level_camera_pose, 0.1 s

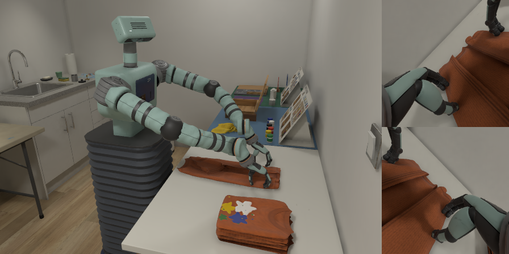R 271 672 1068, 1 100 7, 96 1 -27, 40, tips 12 13 104, 18 64 105, 4 66 105. L 320 672 1242, -4 100 -5, -95 -3 30, 40, tips 12 -13 105, 18 -66 106, 3 -66 106. Base. Camera 690, -1 35 94, 100 3 0
R568668517501600507596501473040t500500500i500500500m500500500 L580668560496600495405497530040t500500500i500500500m500500500 B500500500

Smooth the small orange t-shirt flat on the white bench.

R566664517501600507596501473041t500499501 L579664561495600495405497530040
